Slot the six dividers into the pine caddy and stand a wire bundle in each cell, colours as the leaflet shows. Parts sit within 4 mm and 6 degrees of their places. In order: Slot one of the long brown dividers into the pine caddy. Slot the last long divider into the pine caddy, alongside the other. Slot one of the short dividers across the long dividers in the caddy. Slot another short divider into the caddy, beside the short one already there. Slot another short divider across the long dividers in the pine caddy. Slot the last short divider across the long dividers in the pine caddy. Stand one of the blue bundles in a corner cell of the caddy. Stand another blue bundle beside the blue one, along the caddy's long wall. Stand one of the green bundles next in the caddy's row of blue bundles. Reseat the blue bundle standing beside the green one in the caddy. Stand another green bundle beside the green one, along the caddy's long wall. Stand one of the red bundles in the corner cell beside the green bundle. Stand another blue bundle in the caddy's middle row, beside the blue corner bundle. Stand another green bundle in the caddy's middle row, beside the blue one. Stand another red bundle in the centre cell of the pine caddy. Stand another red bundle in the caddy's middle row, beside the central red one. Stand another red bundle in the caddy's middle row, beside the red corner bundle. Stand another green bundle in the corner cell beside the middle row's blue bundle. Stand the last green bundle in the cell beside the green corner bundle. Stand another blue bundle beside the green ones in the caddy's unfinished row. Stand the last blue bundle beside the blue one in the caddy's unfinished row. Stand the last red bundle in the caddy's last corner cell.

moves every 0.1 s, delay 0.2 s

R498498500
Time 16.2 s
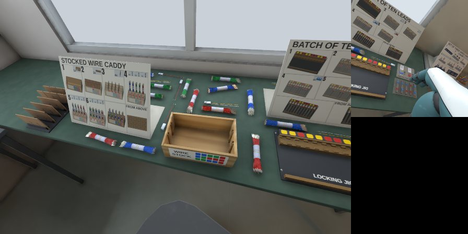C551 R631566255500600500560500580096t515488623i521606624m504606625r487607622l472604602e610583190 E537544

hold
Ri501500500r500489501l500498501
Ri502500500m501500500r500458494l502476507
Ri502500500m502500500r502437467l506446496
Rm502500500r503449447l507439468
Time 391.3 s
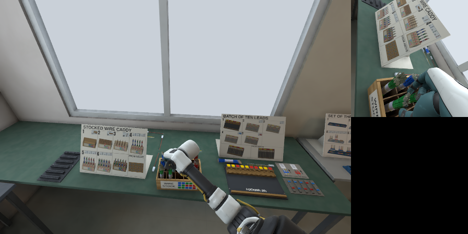C532 R493663383500600505432497573019t515523624i515571626m506543573r490540565l478539560e552631298 E460532

R501472504499501499500i500499499
R503470510498503499500
R509472521497507499500
R515474533496511499500
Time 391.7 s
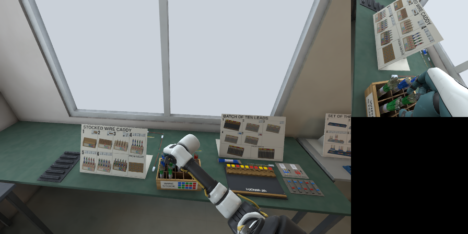C532 R493654385501600504433498574019t515523624i515570625m506543574r490540566l478539560e553628303 E460532

R521476541495514499500
R525478543496516499500
R528479542496516500500
R530480540497517501500
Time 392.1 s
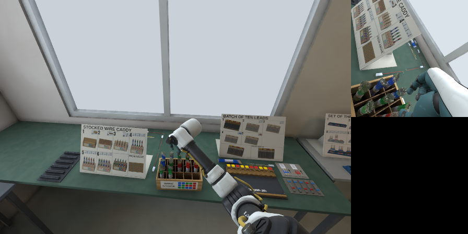C533 R502644400502600497448504585019t515523624i515570625m506543574r490540566l478539560e549620314 E460532

R532479539498517502500
R533479538499518503500
R535478537500518505500
R536477535500518506500
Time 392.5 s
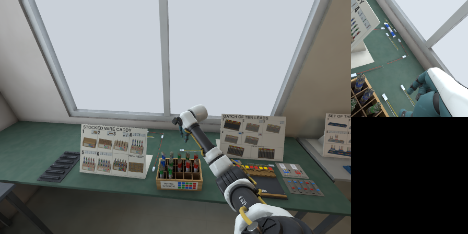C533 R514637417498600492469507595019t515523624i515570625m506543574r490540566l478539560e545610324 E460532

R535477532501517506500
R535477530502517507500
R535477527503517507500
R534477523503516507500
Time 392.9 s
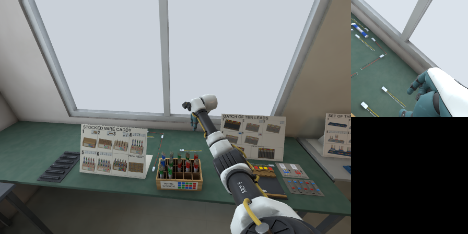C533 R529628431486599494493505600019t515523624i515570625m506543574r490540566l478539560e543598331 E460532

R530479519504515507500
R526482515504513507500
R520485511503510505500
R515487507503507504500
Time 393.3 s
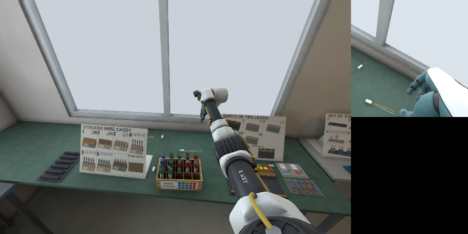C533 R541621440475597502514502599019t515523624i515570625m506543574r490540566l478539560e543588335 E460532

R507492502
hold
hold
hold
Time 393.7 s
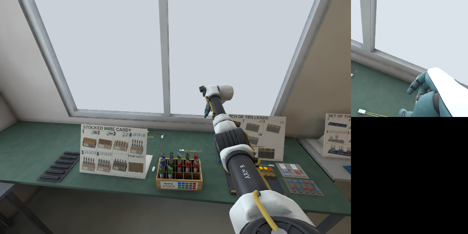C533 R545618443472596506520500598019t515523624i515570625m506543574r490540566l478539560e543584337 E460532

hold
hold
R500497495
hold
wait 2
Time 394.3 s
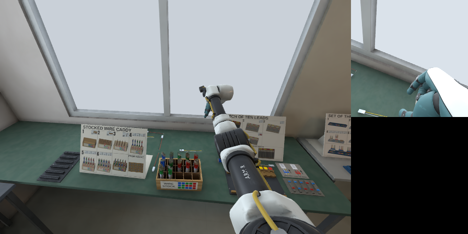C533 R545618443472596506520500598019t515523624i515570625m506543574r490540566l478539560e543585336 E460532

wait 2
Re500501501
Re500504502
R500497497e499507503
Re498506503
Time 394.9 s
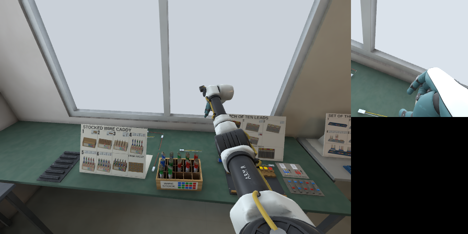C533 R545616443472596506520500598019t515523624i515570625m506543574r490540566l478539560e544584336 E460532

Re498507503
Re498508504
Re498510505
Re497510505
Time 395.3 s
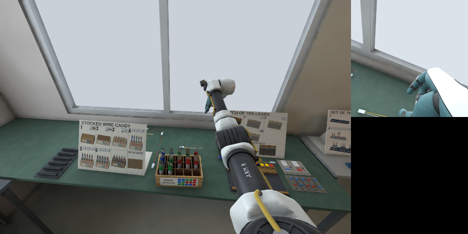C533 R546607442472596506520500598019t515523624i515570625m506543574r490540566l478539560e544580337 E460532

Re497509505
Re497508504
Re497507504
R500496497e499501502
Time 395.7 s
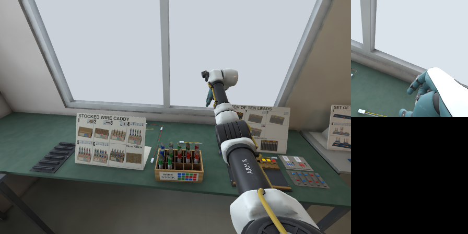C533 R547599441472596506520500598019t515523624i515570625m506543574r490540566l478539560e544577337 E460532

Re497509504
R499502496e497508503
Re496506504
R499500497
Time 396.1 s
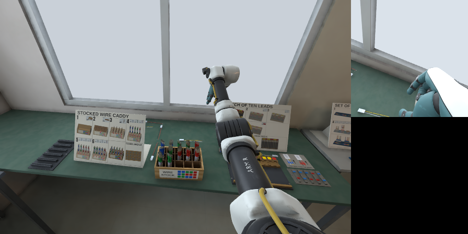C534 R547595440472596506520499598019t515523624i515570625m506543574r490540566l478539560e544574337 E460532

Re498501502
hold
hold
hold
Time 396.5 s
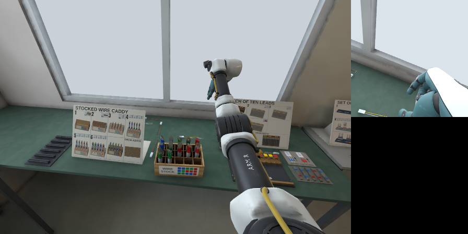C534 R548591439472596506520500598019t515523624i515570625m506543574r490540566l478539560e544573337 E460532

hold
hold
hold
B502496506
B507489516
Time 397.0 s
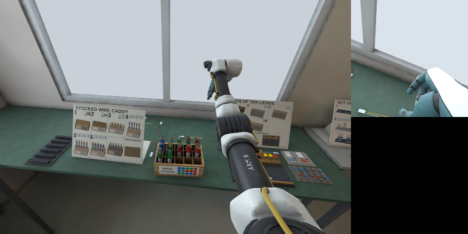C534 R548592439472596506520500598019t515523624i515570625m506543574r490540566l478539560e544573337 E460532

B512482528
B516475539
B521469549
B525463559
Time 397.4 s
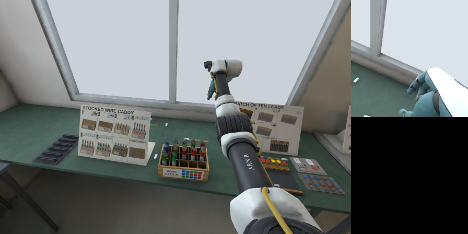C534 R548592440472596506520499598019t515523624i515570625m506543574r490540566l478539560e545573336 E460532

B528460565
B531456572
B533454575
B534452577
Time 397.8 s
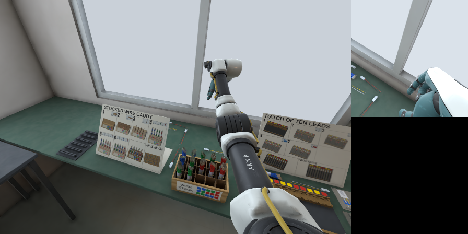C534 R548592440472596506520500598019t515523624i515570625m506543574r490540566l478539560e543573338 E460532

B534452577
B534452578
B532455574
B531457569
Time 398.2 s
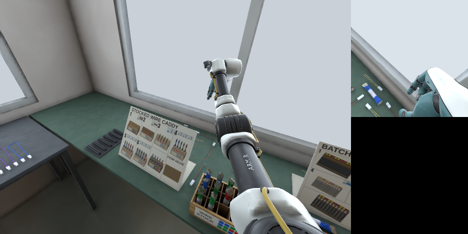C534 R548592439472596506520500598019t515523624i515570625m506543574r490540566l478539560e543573337 E460532

B527462562
B523466555
B519472545
B515478534
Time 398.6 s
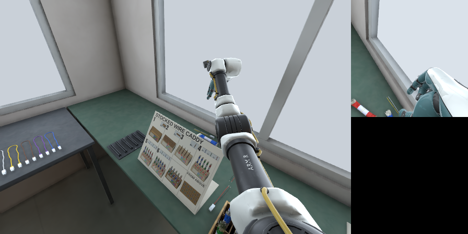C534 R547592439472596506520500598019t515523624i515570625m506543574r490540566l478539560e545573334 E460532

B509486523
B504493511
hold
hold
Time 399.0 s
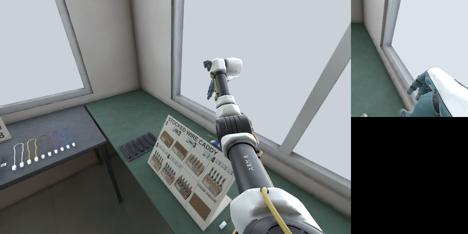C534 R548592438472596506520500598019t515523624i515570625m506543574r490540566l478539560e544574336 E460532

R500499496
hold
hold
hold
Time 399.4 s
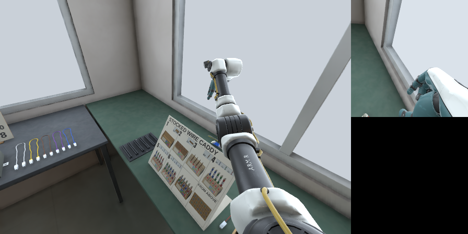C534 R548592439472596506520500598019t515523624i515570625m506543574r490540566l478539560e544573338 E460532

hold
R500497497
hold
hold
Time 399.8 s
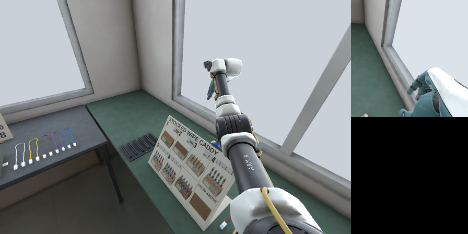C534 R548592439472596506520500598019t515523624i515570625m506543574r490540566l478539560e544573337 E460532

R504502495500503502500
R509506493499506505500
R516511490498508508500
R520514488497511510500
